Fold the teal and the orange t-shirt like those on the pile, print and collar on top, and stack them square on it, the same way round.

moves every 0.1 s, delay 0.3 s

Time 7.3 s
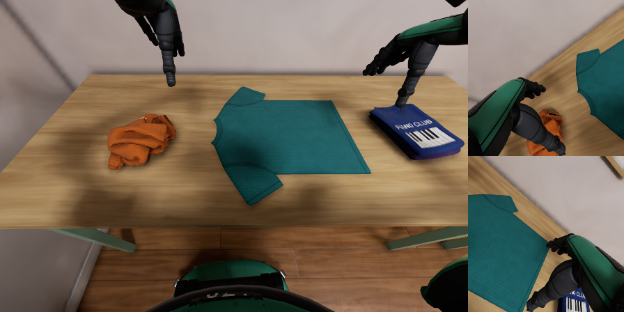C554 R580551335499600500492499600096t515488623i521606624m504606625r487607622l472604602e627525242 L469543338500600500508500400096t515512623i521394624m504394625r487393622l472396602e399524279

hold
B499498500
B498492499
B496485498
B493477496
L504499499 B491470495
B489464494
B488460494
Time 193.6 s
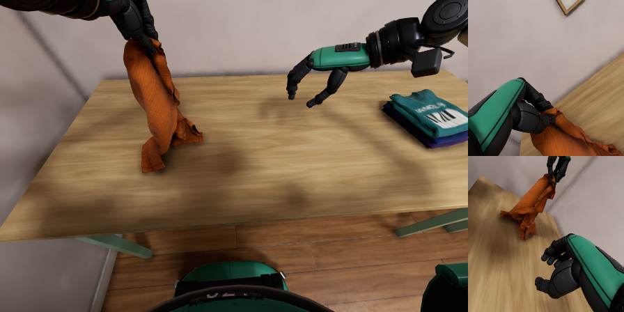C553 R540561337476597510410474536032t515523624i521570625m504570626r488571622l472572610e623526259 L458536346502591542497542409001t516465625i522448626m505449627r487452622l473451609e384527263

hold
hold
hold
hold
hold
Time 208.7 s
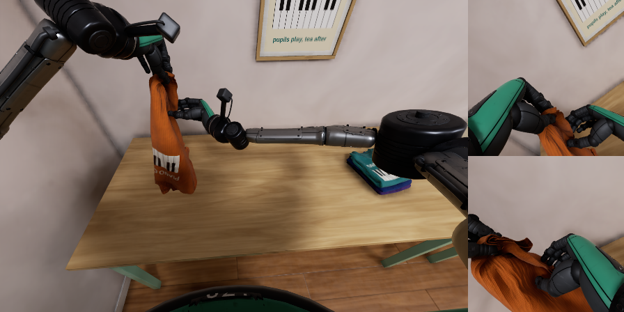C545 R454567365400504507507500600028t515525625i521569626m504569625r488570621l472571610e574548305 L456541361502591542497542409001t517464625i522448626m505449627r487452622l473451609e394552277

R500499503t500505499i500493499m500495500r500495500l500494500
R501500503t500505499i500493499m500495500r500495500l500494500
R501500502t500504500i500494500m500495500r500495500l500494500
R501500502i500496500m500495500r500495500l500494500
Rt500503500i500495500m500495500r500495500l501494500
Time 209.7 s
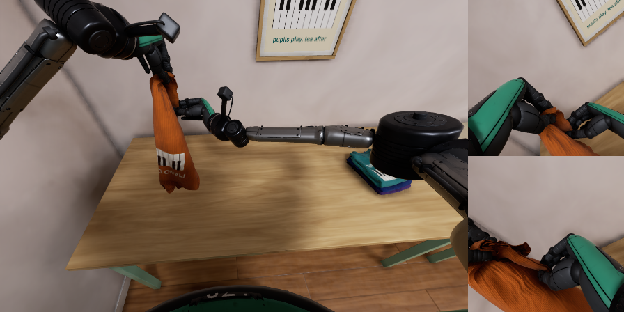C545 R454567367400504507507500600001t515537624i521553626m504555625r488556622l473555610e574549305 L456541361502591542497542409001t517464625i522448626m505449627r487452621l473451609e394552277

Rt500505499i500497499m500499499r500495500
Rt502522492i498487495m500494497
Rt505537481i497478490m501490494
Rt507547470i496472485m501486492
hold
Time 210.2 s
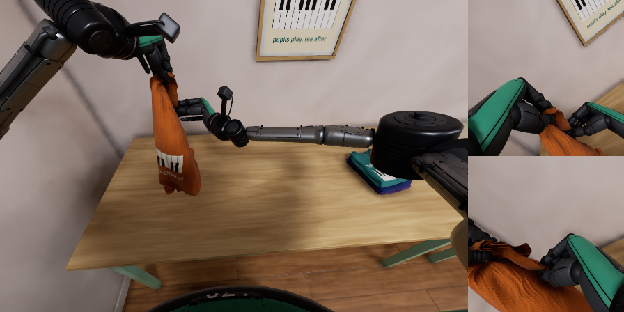C545 R454567367400504507507500600000t515538626i522552626m504552626r488548622l472549609e574549305 L456541361502591542497542409001t517464625i522448626m505449627r487452621l473451609e394552277

Rt508545471
Rt507544472
hold
hold
hold
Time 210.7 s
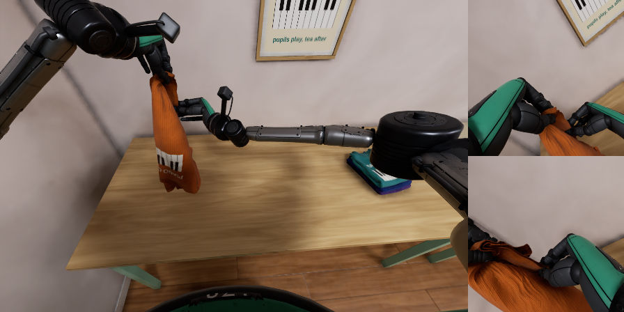C545 R454567367400504507507500600000t514542624i522551626m505552626r488547622l472549609e574549305 L456541361502591542497542409001t517464625i522448626m505449627r487452621l473451609e394552277

hold
hold
hold
hold
hold
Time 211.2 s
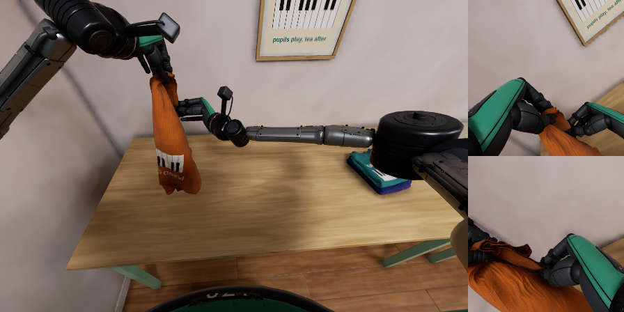C545 R454567367400504507507500600000t514542624i522551626m505552626r488547622l472549609e574549305 L456541361502591542497542409001t517464625i522448626m505449627r487452621l473451609e394552277

hold
hold
R505498500500500498500
R511496500499500496500
R516493501499500494500
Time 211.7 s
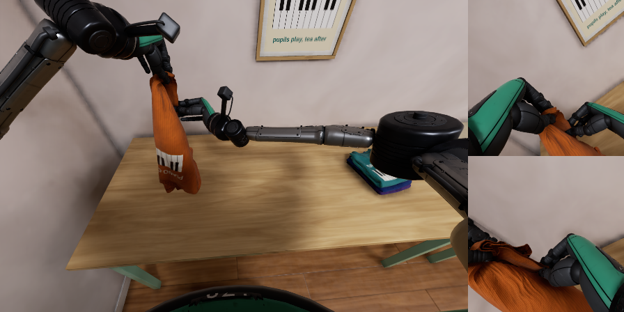C545 R454567367400504507507500600000t514542624i522551626m505552626r488547622l472549609e574549305 L456541361502591542497542409001t517464625i522448626m505449627r487452621l473451609e394552277

R518491501500499493500
R518490500500499491500
R518489499500499490500e510458497 Le500501500
R518486499501498489500e507451495
R517485499501498488500e504449492
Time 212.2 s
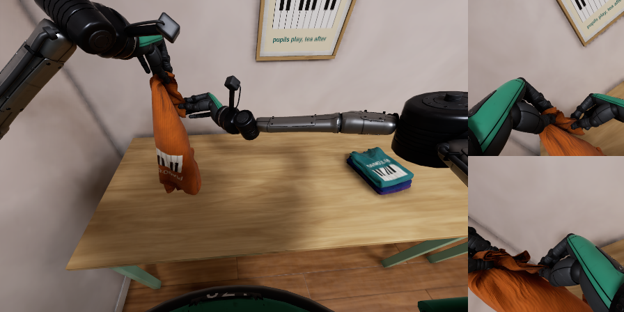C545 R461565368401514507507500600000t514542624i522551626m505552626r488547622l472549609e579541304 L456541361502591542497542409001t517464625i522448626m505449627r487452621l473451609e394552277

R515483499501498487500e498448490
R514483498501498487500e493447487
R513482497502498488500e490448484
R512481497502498488500e489454482
R509481497502497488500e488461482
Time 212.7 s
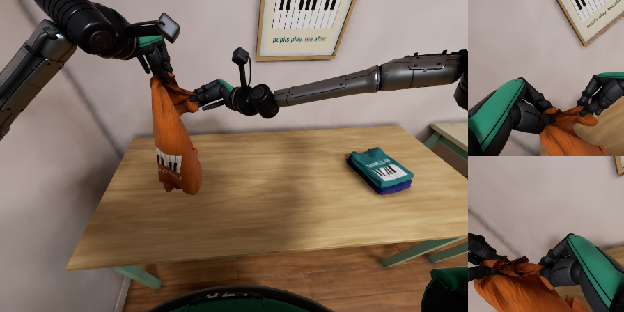C545 R471558368406534505504497600000t514542624i522551626m505552626r488547622l472549609e582516301 L456541361502591542497542409001t517464625i522447626m505449627r487452621l473451609e394552277

R507483497502498489500e488467483
R505485497502498491500e489473485
R504488497501498493500
hold
R501498500
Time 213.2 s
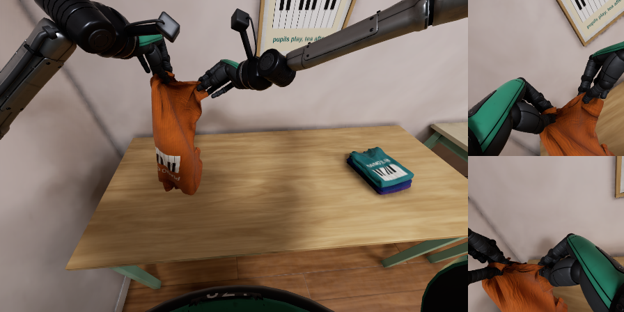C545 R477549366415553503500493600000t514543624i522551626m505552626r488547622l472549609e576493292 L457541361502591542497542409001t517464625i522447626m505449627r487452621l473451609e394552277

hold
hold
R500499500
hold
hold
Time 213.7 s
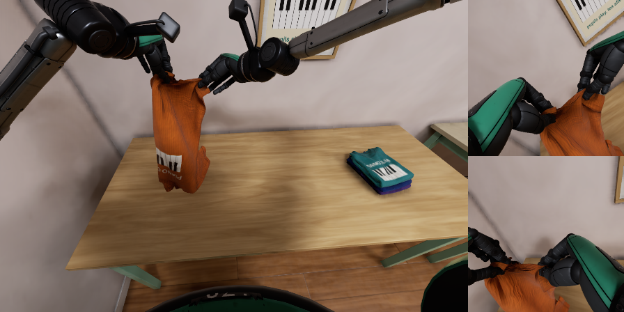C545 R478548366418557502498493600000t514543624i522551626m505552626r488547622l472549609e574488289 L457541361502591542497542409001t517464625i522447626m505449627r487452621l473451609e394552277

hold
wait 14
Lt504458477i497524488m500512493r500498501l499498500
Lt501480490i499502498m499496497r499487502l497489502
Lt499509499i499484500m500477501r499477501l498477501
L499498499t499521500i500478499m500475499r500478500l501474500
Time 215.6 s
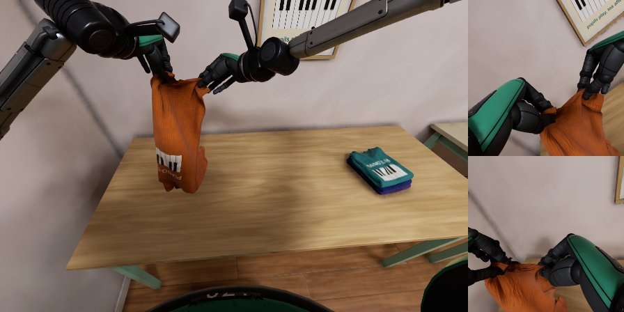C545 R478547366418557502498493600000t514543624i522551626m505552626r488547622l472549609e574488289 L457541361502591542497542409001t517464625i522447626m505449627r487452621l473451609e394552277

Lt499527501i499477498m502479499r501486499l502481498
L500498499t499517500i500486498m501491498r501490499l502490498
L500498500t500505500i500496500r501493499l501496499
L500497500m500501500
L499497499l500499500
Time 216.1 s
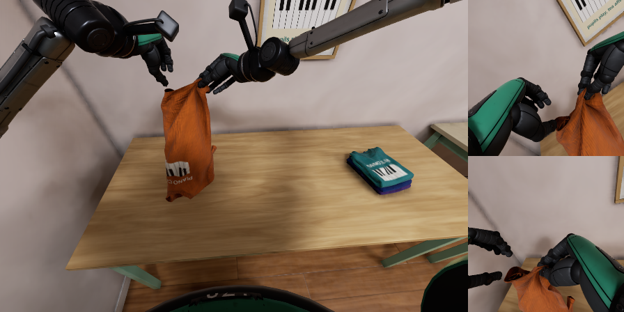C545 R478547366418557502498493600000t514543624i522551626m505552626r488547622l472549609e574488289 L456541361501591542497542409039t515479624i521426626m503424626r487428622l472424610e394552277

L498496499t500499500i500501500
L495495498
L492493497501501500500
L489492497501502500500
L487493496500502500500
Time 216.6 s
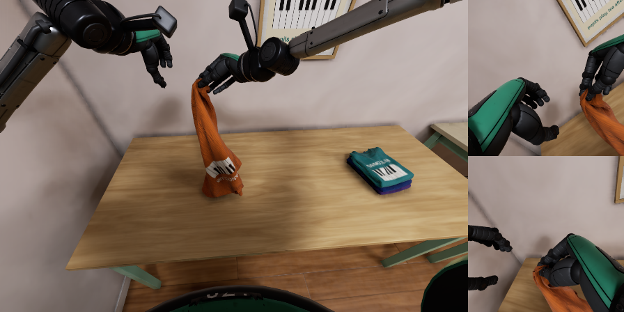C545 R478547366418557502498493600000t514543624i522551626m505552626r488547622l472549609e574488289 L456539360501591542497542409047t515484624i521422626m504422625r488421621l473420609e394551277

L487495496500502500500
L486498495500502500500
L485500494499502499500
L484503493498503497500
L482506492498503495500
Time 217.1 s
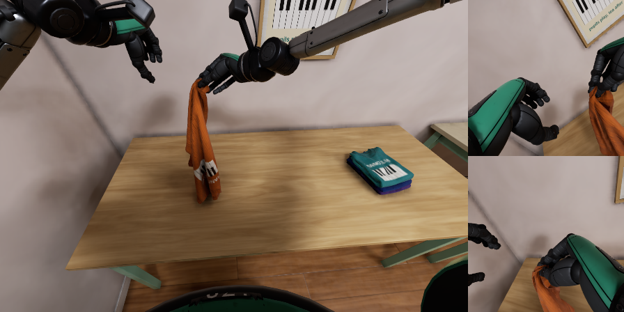C545 R478547366418557502498493600000t514543624i522551626m505552626r488547622l472549609e574488289 L450536359503590543494543410047t515484624i521423626m504423625r488421621l473420609e390550273

L480507491498503494500
L480509489497503493500
L479511488497503492500e483495468
L479512488497503492500e483492465
L478513488496504492500
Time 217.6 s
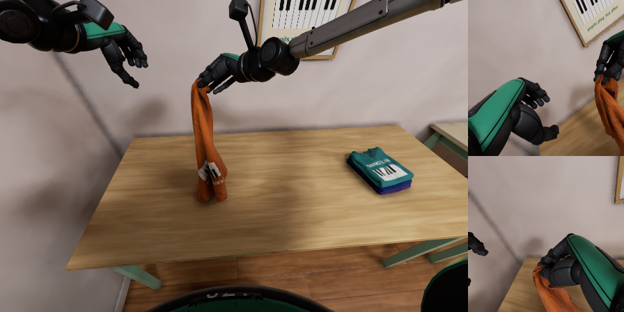C545 R478547366418556502498493600000t514543624i522551626m505552626r488547622l472549609e574488289 L441538355511591540492541409047t515484624i521422626m504423625r488421621l473420609e383551263

L478514488496504491500
L479515488496503491500
L480515488496503491500
L481513489496503492500
L488508494498502495500
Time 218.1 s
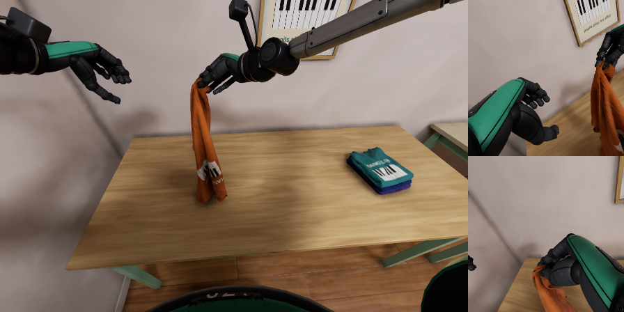C545 R478548366418557502498493600000t514543624i522551626m505552626r488547622l472549609e574488289 L430545348527591533492536407047t515484624i521422626m504423625r488421621l473420609e374547244

hold
hold
hold
hold
hold
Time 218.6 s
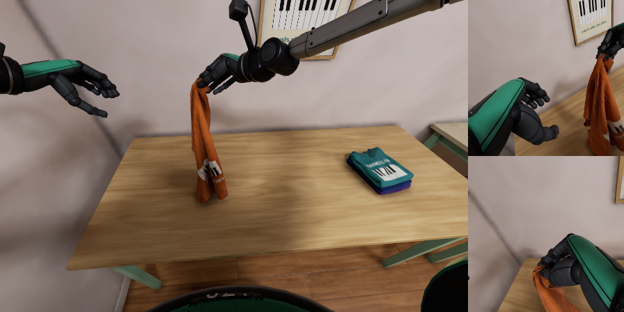C545 R478547366418557502498492600000t514543624i522551626m505552626r488547622l472549609e575488289 L423551344538588527492533406047t515484624i521422626m504423625r488421621l473420609e371536232

hold
hold
hold
hold
hold
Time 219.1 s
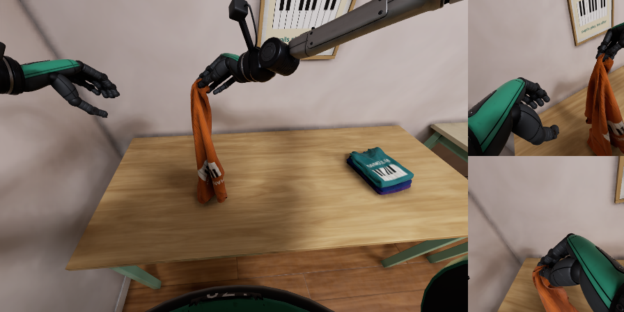C545 R478548366418557502498493600000t514543624i522551626m505552626r488547622l472549609e574488289 L423551344538588527492532406047t515484624i521422626m504423625r488421621l473420609e371537231

hold
hold
hold
hold
hold
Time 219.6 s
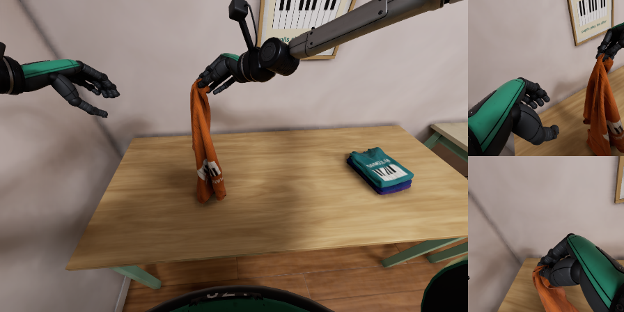C545 R478548366418557502498493600000t514543624i522551626m505552626r488547622l472549609e574488289 L423551344538588527492532406047t515484624i521422626m504423625r488421621l473420609e371537231

hold
hold
hold
hold
hold
